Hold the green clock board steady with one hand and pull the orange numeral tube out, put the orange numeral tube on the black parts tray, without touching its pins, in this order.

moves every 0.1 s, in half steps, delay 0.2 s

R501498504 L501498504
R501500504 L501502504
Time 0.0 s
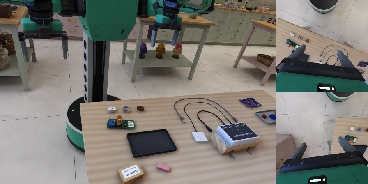C533 R432578403500600500586500551110e351536448 L540571463500600501586500551110e596528536

R500510502e504512497 L500512502e499516496
R500524502e505528497 L500526502e499530496
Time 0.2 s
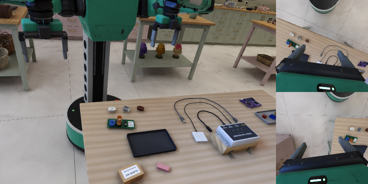C533 R432578404500600500586500551110e351536448 L540571463500600501586499551110e596528536

R500538502e504540497 L500540502e500542498
R500548502e504544497 L500548502e500548498
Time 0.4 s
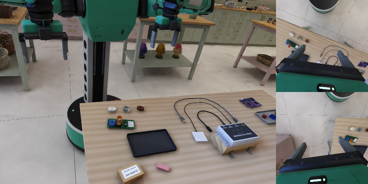C533 R432581404500600500586500551110e351539448 L540574463500600501586499551110e596531536

R501550504e504546497 L501550504e500550498
R501546504e504546497 L501546504e500548498
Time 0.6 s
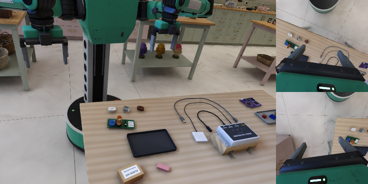C533 R432586403500600500586500551110e351543448 L540579463500600501586499551110e596536536

R501540504e504544497 L501540504e500546498
R501540504e504542497 L501540504e500544498
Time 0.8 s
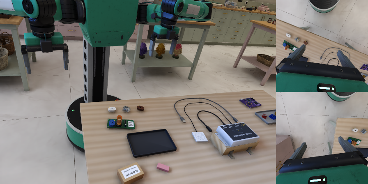C533 R432591403500600500586500551110e351548448 L540584463500600501586499551110e596541536

R500540502e504542497 L501542504e500544498
R500538502e504540497 L500538502e500542498
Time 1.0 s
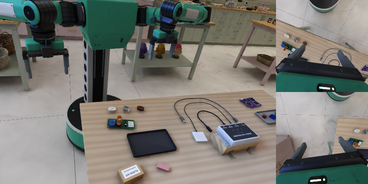C533 R432596404500600500586500551110e351553448 L540589463500600501586499551110e596545536

R500536502e504538497 L500538502e499542496
R501534504e504536497 L500534502e500538498
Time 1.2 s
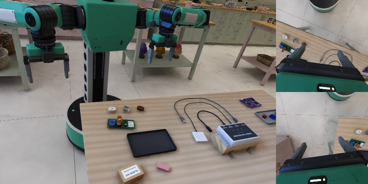C533 R432600403500600500586500551110e351557448 L540593463500600501586499551110e596549536

R501532504e504534497 L501532504e498538498
R501536504e504538497 L501536504e498540498
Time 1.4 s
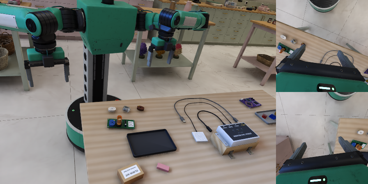C533 R432604403500600500586500551110e351561448 L540597463500600501586499551110e596553536

R500536502e505542497 L500538502e498544498
R500538502e505544497 L500540502e498544498
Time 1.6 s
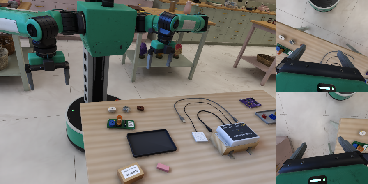C533 R432608404500600500586500551110e351565448 L540601463500600501586499551110e596557536

R500532502e505542497 L500534502e498544498
R501524504e505532497 L501524504e498534498
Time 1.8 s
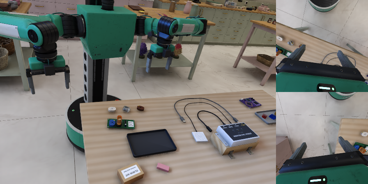C533 R432612403500600500586500551110e351569448 L540605463500600501586499551110e596562536

L501510504
hold
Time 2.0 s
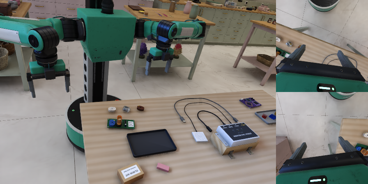C533 R432615403500600500586500551110e351573448 L540608463500600501586499551110e596565536

hold
R500500502
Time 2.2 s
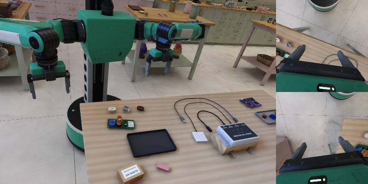C533 R432615404500600500586500551110e351573448 L540608463500600501586499551110e596566536

hold
L500500502
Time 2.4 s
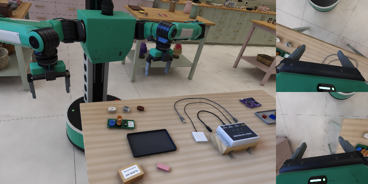C533 R432615404500600500586500551110e351573448 L540608463500600501586499551110e596566536

R503498504500504500500 L500500500500498502500
R507498503502508500500 L497500496501496504500
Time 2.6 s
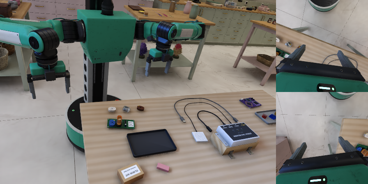C533 R432615403500600500586500551110e351574448 L540608463500600501586499551110e596566536

R513496501505514497500 L496500493504492507500
R517496503507522496500 L493502487504488509500
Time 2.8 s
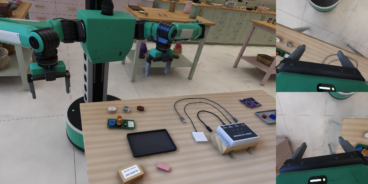C533 R433615404500600501587500549110e352573448 L540608463499600502586500552110e596566535

R523496501509530494500 L490504482507484513500
R531496502511534494497 L489504476507482515500
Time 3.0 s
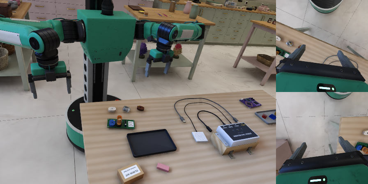C533 R434615403502600503591497542110e353573447 L539609461495600503583502555110e595567534

R537494500513536493500 L485504468507480515500
R543494501513536493495 L484506462507480515495
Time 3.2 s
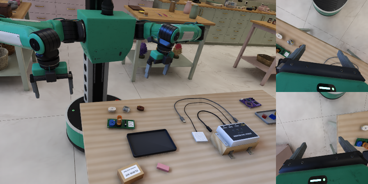C533 R437615403505600507595493530107e355573446 L538609458490599506579505561110e594568532

R547494500511536494500 L481508457508480517500
R553494499511536494495 L480508453508480517495
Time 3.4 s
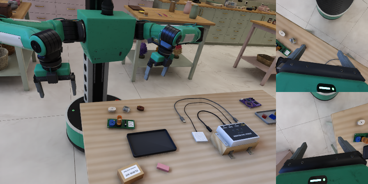C533 R442614403508599511598490517102e357572445 L536610454484598508574507566107e592570529

R555494499513536493500e535490482 L480510451505480515500
R555494499513536493495e534490485 L479510449505480515500
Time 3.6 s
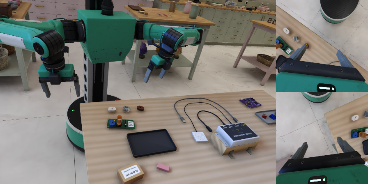C533 R447614403512598514599488504097e361572443 L534611449477597509569509572102e590572525

R553494499511536494500e534492485 L480510451508480517500
R554496497511536494496 L480510451508480517495
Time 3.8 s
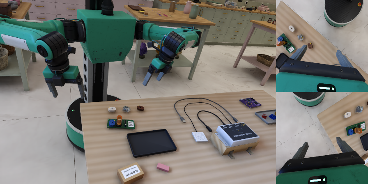C533 R453614402516597517598485490092e364571441 L532612444472595510563511577102e587574522

R556498496511536494500 L479510449507480515500
R554498497512538491495 L479512449507480515497
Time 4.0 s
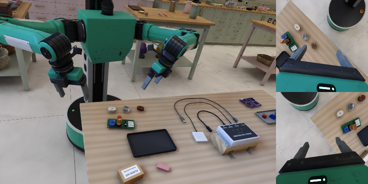C533 R458613402520596518596484477088e367570440 L530613438465593511557512582097e583576518

R555500499512536491500 L478512452505480515500
R554500497511536494495 L478512454505480515497
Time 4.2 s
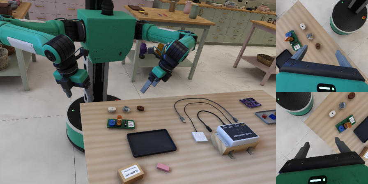C533 R464613401525595520592483463083e370570438 L528615433459591511550512586094e579578514

R557500498511536494500 L478514452508480517500
R554502497511536494495 L480514451508480517497
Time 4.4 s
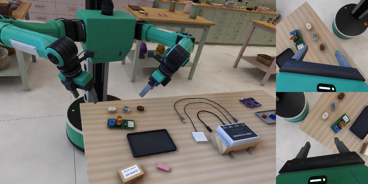C533 R470614401530593520586483451078e373570437 L525616427454588510543513590091e576580511

R553506497513536493500e529500490 L476516452507480515500
R553508497511536494495e525498493 L476516454505480515497
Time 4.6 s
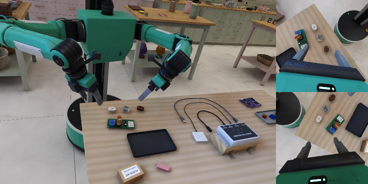C533 R476614400535592520578484439073e375571436 L523618422447585509536512593088e571583507

R551510498511538492500 L476518456505480515500
R549512498511536492495 L479518457506480517497
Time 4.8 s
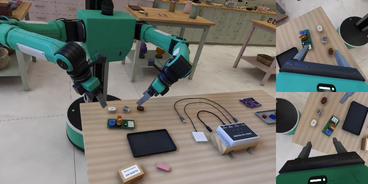C533 R481615400539590519569485429068e378570435 L520620417442581508528511595085e567585504

R545514499513536493500 L478516462507480515500
R538516498513536493495 L479518466507480515497
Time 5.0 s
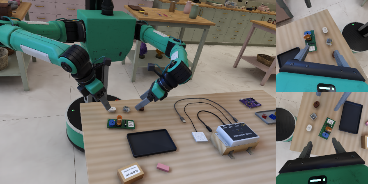C533 R486617399544588517558486420063e379571435 L518622412437578505521510597082e562588502

R533518499511536494500 L480514472507480515500
R527516501511536494495 L483514477508480517497
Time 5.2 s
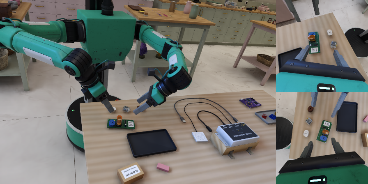C533 R490619399548586516547490412058e381572434 L516624408433574503513508599079e557590499

R523514501511536494500 L486512482508480517500
R518514500511534494500e500500500 L487512484505482515500
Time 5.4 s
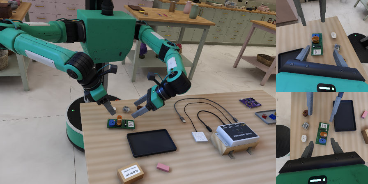C533 R493621399552585513535493407053e381572434 L514625405429570500506505600076e554592498

R513512501509530494500 L489508488504484511500
R508508500507524494500 L491506494504486509500
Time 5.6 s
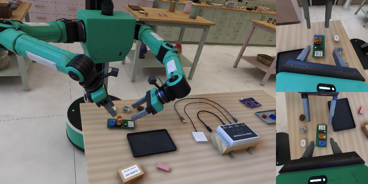C533 R495623398555583510523496403053e381572434 L513627403425566497499503600076e553594498

R506506501505516497500 L495502497504490507500
R504504501504510499500 L498502500501494506500
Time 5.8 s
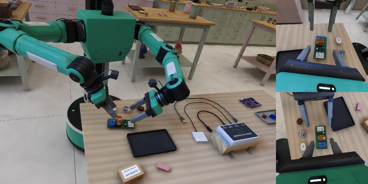C533 R496624398558581507514498401053e380572434 L511628401423563495494501600076e554596498

hold
R501498504500502500500
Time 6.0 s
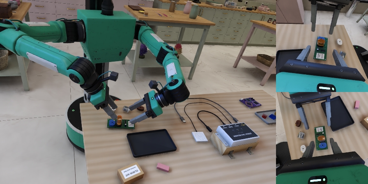C533 R497624398558581506510500400053e380572434 L511628401422562493491500600076e554597498

hold
L499498504
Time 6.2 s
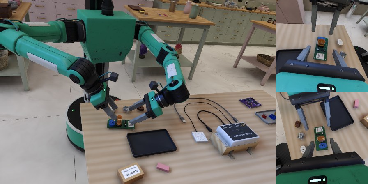C533 R497624398558581506509500400053e380572434 L511628401421561493491500600076e554597498

hold
hold
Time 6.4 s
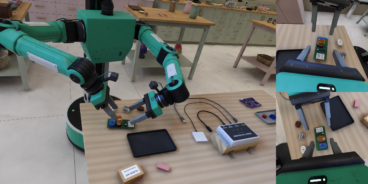C533 R497624398558581505509500400053e380572434 L511628401421561493491500600076e554597498

L499496506
R501496504 L500496508
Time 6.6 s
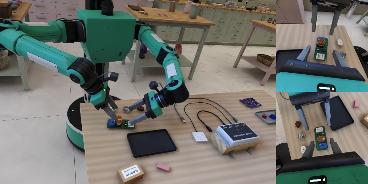C533 R497624398558581505509500400053e380572434 L511629401421561493491500600076e554597498

L500496508
R501496504
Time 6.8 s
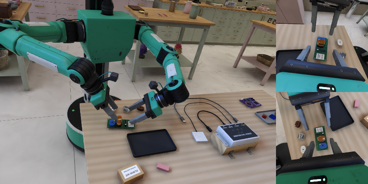C533 R497624398558581505509500400053e380572434 L511628401421561493491500600076e555597499

hold
hold
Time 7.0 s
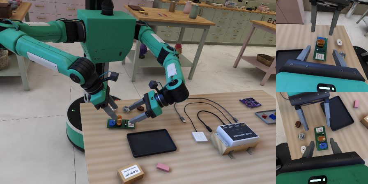C533 R497624398558581505509500400053e380572434 L511628401421561493491500600076e556597499

R505506505500500498494 L493508504500500500494
R512516508500500498489 L484518501500500500488
R518526507 L476530501500502500500
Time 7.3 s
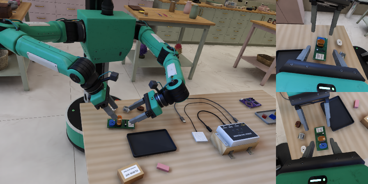C533 R497625398559581505509500400053e380572434 L510629401421561493491500600076e555597499

R522532506498500500500 L472534502
R519534504 L472534502
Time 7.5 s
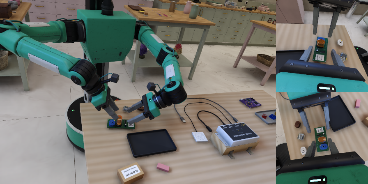C533 R499627399559581505509500400042e381573434 L508632401421561494492500600064e553599498

R515528505 L478530503
R509518504 L484520503
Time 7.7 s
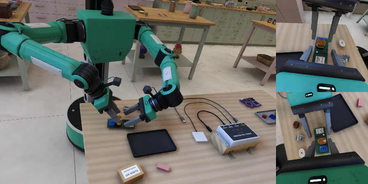C533 R501631399559581505509500400042e383575433 L505636401421561494492500600064e552601498

R505512503 L491512504
R503504504 L495504505
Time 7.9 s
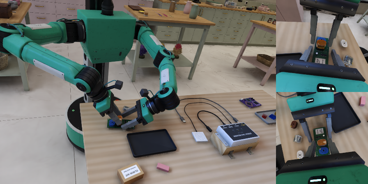C533 R502634399559581505509500400042e384576433 L503639400421561494492500600064e551602497

hold
L501498504
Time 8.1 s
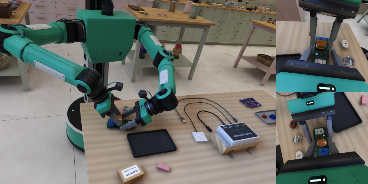C533 R502635399559581505509500400042e384576432 L503639400421562494492500600064e550603497

L501498504500500500482
R500498502
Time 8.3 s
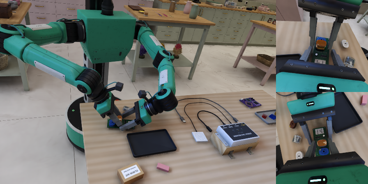C533 R502635399559581505509500400042e384576432 L503640400421562494492500600064e550603497

hold
hold
